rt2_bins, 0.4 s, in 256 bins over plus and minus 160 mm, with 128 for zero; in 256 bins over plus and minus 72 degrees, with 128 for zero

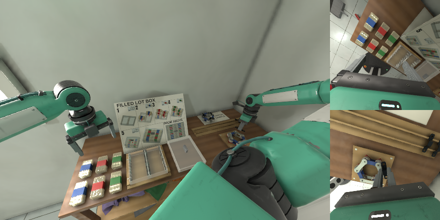R 154 -782 77, 0 -1 -100, -1 -100 1, 13. L 497 -64 235, 0 0 -100, 0 -100 0, 110. Base. Camera 116 -63 589, 59 -56 -58, -69 -73 0

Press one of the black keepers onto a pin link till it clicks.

0 122 140 124 127 128 133 255 128 128 128 128 128 128 0 128 128 128
